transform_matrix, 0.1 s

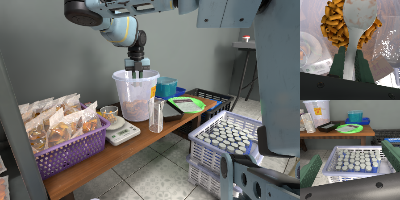R 346 -255 146, 49 87 -7, 86 -47 18, 110. L 439 523 179, 4 1 -100, 39 -92 1, 18. Base. Camera -322 322 410, 91 17 -37, 18 -98 0
right matrix: -0.120 0.864 0.488 0.346 0.147 -0.471 0.870 -0.255 0.982 0.176 -0.071 0.146; gripper: 0.110
left matrix: 0.921 0.386 0.039 0.439 0.386 -0.922 0.008 0.523 0.039 0.008 -0.999 0.179; gripper: 0.018
base: 0.000 0.000 0.000

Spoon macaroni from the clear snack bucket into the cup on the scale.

right matrix: -0.120 0.864 0.488 0.346 0.147 -0.471 0.870 -0.255 0.982 0.176 -0.070 0.146
left matrix: 0.920 0.386 0.068 0.441 0.386 -0.922 0.020 0.525 0.070 0.008 -0.997 0.134; gripper: 0.000
